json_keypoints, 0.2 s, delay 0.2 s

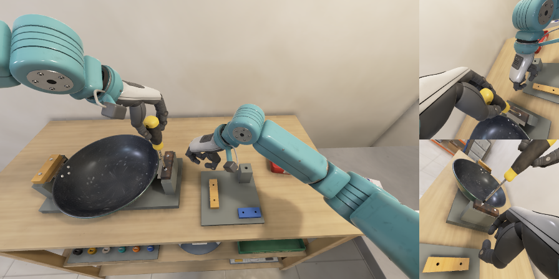R 457 1 142, 0 0 -100, 49 87 0, 6, tips 17 32 106, 18 63 108, 6 43 75. L 455 115 301, 0 1 -100, -86 52 1, 23, tips 16 -26 125, 23 -64 126, 6 -63 125. Base. Head -3 46. Camera 144 -4 577, 70 -4 -72, -5 -100 0
{"right": {"points": [457.0, 0.9, 262.0, 450.6, -10.9, 142.0, 463.4, 12.2, 142.0], "thumb": [17.3, 31.6, 106.3], "index": [18.1, 62.6, 108.1], "middle": [6.2, 43.4, 74.6]}, "left": {"points": [455.1, 114.0, 420.7, 436.5, 125.9, 300.9, 473.2, 103.9, 300.6], "thumb": [15.7, -25.8, 124.6], "index": [23.5, -64.3, 125.8], "middle": [6.0, -62.9, 125.4]}, "base": [0.0, 0.0, 0.000], "head": [-0.051, 0.798]}

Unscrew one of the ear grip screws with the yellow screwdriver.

{"right": {"points": [457.2, 0.7, 261.7, 450.8, -11.0, 141.8, 463.5, 11.8, 141.7], "thumb": [17.4, 30.7, 106.6], "index": [18.0, 62.2, 108.4], "middle": [6.2, 43.4, 75.0]}, "left": {"points": [455.1, 115.0, 420.9, 450.6, 128.6, 300.9, 459.8, 102.5, 300.8], "thumb": [18.4, -46.9, 118.5], "index": [22.0, -51.6, 121.9], "middle": [6.2, -54.4, 122.1]}, "base": [0.0, 0.1, 0.000]}
